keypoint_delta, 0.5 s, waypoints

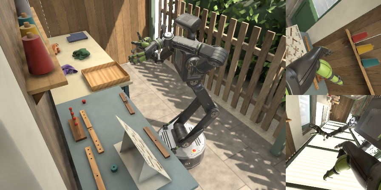R -17 619 1552, -18 -89 -41, 59 24 -77, 72, tips 15 -12 123, 15 106 124, 6 44 74, -10 40 66, -21 39 60. L -72 503 1076, -99 2 11, 10 -33 94, 96, tips 15 12 123, 21 -106 124, 4 -106 125, -13 -107 122, -28 -104 102. Base. Camera 1151, -2 60 80, 100 2 0

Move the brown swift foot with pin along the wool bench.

R473492514355714444349529528t500500500i500500500m500500500r500500500l500500500 L500500500500500500500500500
